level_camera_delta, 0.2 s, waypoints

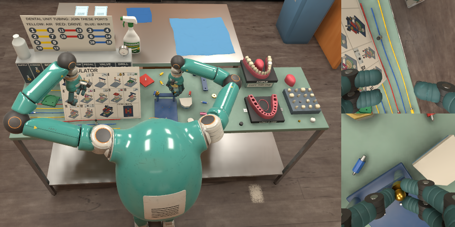R 99 1290 1102, 1 100 0, 88 0 -48, 5, tips 0 -11 144, 12 11 145, -12 12 146. L -362 1078 858, 0 100 0, -25 0 -97, 32, tips 0 25 129, 12 -24 130, -12 -24 130. Base. Camera 1387, 5 81 59, 100 -6 0

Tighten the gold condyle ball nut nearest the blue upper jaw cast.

R500504500500555501495t500513494i500490496m500489496 L500500500500500500501t500501500i500500500m500499500 B500500500
